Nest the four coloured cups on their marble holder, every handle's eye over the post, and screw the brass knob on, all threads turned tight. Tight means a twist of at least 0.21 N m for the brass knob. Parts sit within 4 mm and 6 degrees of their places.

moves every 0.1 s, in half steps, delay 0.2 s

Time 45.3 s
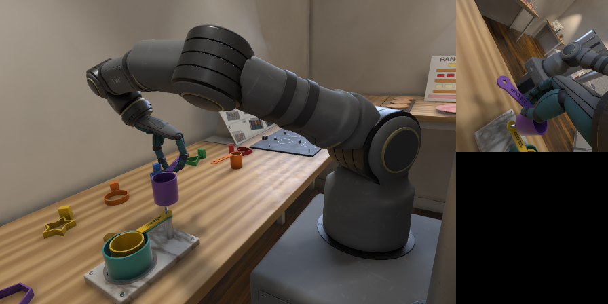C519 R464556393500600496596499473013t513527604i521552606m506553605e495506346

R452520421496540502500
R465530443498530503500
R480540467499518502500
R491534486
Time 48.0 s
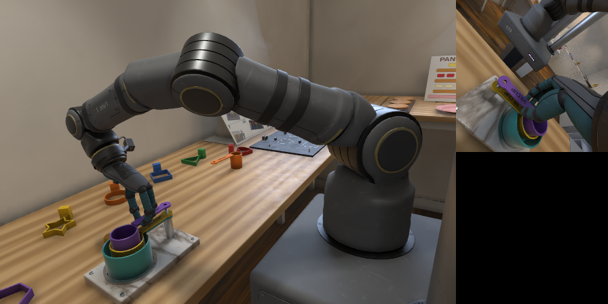C519 R453574374500600492581495442013t512527604i520552605m505553605e494508351

hold
hold
R502506501
R500512503
R500518503
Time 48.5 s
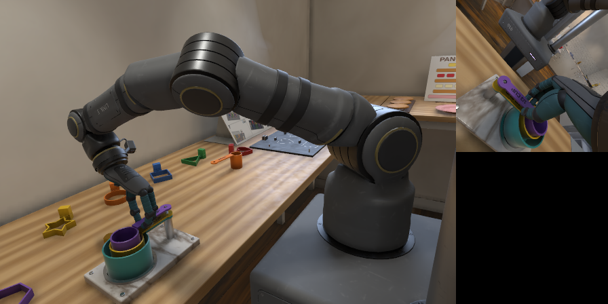C519 R453575374499600493581496442013t512527604i520552605m505553605e494508351

R500516503
hold
R502504501
hold
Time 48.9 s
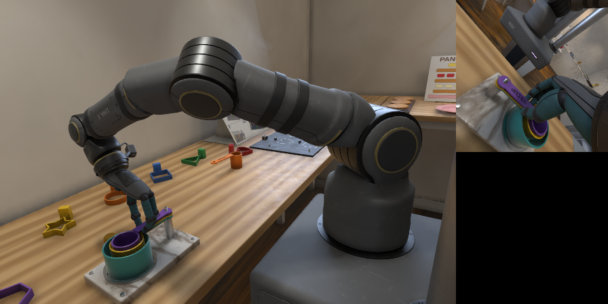C519 R453578374499600493581496442013t512527604i520552605m505553605e493509351

hold
R502502501t500507498i500496499m500497498
Rt500501500i500500501m500499500
Rt500499500i500501500m500501500
R502496501t500499500i500502500m500502500
R502476501t500498500i500502499m500503500
R501452506499502502500t500498500i500503500m500503500
R507438528492518507500t501493500i500507500m500506500
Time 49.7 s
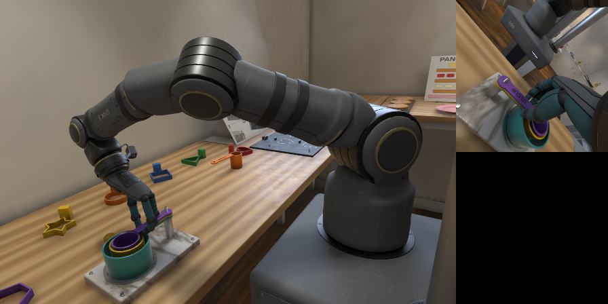C519 R453578374499600493581496442017t512524605i520553606m505554605e493509351

R513440552488536513500
R519454580481556521500
R523470593481566528500e533450565
R525480599481574531500e538450566
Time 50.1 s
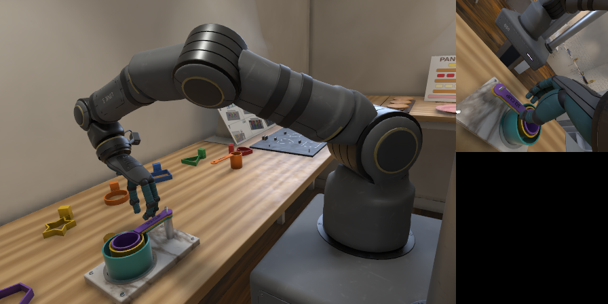C519 R453570377495599490576497435028t512519605i520560606m505560605e495504354

R526484601485576533500
R528486599489576534500
R526486598492576537500
R525486597497576538500
